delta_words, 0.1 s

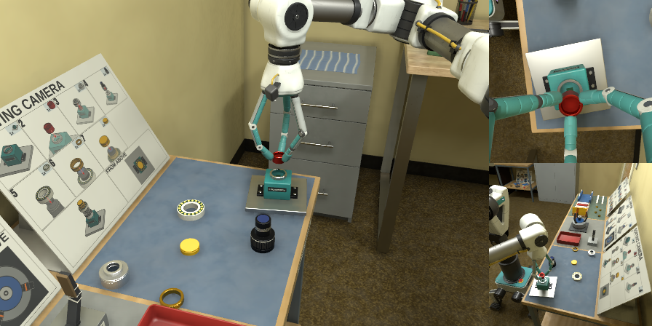R 71 471 801, -1 100 0, -67 0 75, 22, tips 0 -17 199, 15 9 199, -16 9 199. Base. Camera 582, 0 52 85, 100 0 0

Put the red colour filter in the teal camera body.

R right 2 tipaway 0 close 15t500512496i483490493m517490493 B500500500
